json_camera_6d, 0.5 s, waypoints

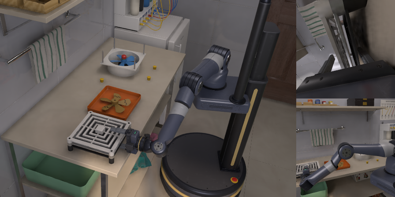R -159 176 1505, -94 -21 26, -2 81 58, 76. Base. Camera 1087, 7 -81 -58
{"arm": {"position": [-0.159, 0.176, 1.505], "rotation": [0.335, -0.543, 0.770, -0.022, 0.813, 0.582], "gripper": 0.076}, "base": [0.000, 0.000, 0.000]}

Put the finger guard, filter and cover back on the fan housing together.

{"arm": {"position": [-0.159, 0.176, 1.505], "rotation": [0.334, -0.537, 0.775, -0.022, 0.817, 0.576], "gripper": 0.038}, "base": [0.000, 0.000, 0.000]}
